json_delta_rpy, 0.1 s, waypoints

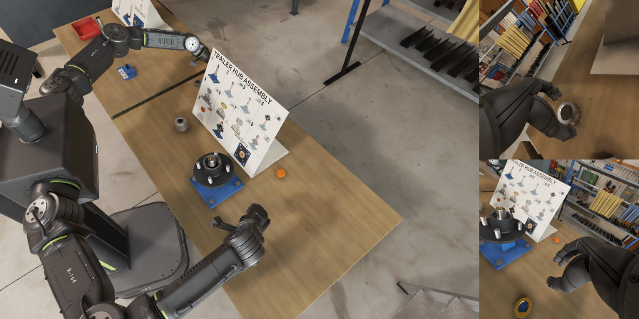R 518 -300 180, -20 28 -94, 82 57 0, 28, tips 13 19 104, 20 60 106, 5 60 105, -8 33 56, -18 33 50. L 613 465 30, 0 -1 -100, -97 26 0, 62, tips 13 -2 104, 20 -77 106, 6 -77 105, -9 -33 56, -18 -32 50. Base. Camera 444 -573 936, 13 52 -84, 96 -29 -3

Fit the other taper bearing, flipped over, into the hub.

{"right": {"position": {"x": -0.3, "y": 0.0, "z": 0.3}, "thumb": {"thumb_x": 0.0, "thumb_y": 0.1, "thumb_z": 0.0}, "index": {"index_x": 0.5, "index_y": -0.5, "index_z": 0.0}, "middle": {"middle_x": 0.9, "middle_y": -0.9, "middle_z": -0.1}, "ring": {"ring_x": 0.0, "ring_y": -0.1, "ring_z": 0.0}, "little": {"little_x": 0.5, "little_y": -0.9, "little_z": -1.3}}, "left": {"position": {"x": 0.3, "y": -0.4, "z": -14.4}, "rotation": {"roll": -0.2, "pitch": 0.3, "yaw": 0.5}, "thumb": {"thumb_x": 0.2, "thumb_y": 0.2, "thumb_z": 0.1}, "index": {"index_x": -0.3, "index_y": 0.5, "index_z": 0.0}, "middle": {"middle_x": 0.0, "middle_y": 0.8, "middle_z": 0.4}, "ring": {"ring_x": -0.1, "ring_y": 0.1, "ring_z": 0.0}, "little": {"little_x": 0.7, "little_y": 0.0, "little_z": -0.9}}, "base": {"forward": -0.4, "left": 0.8, "turn_left": 0.0}}
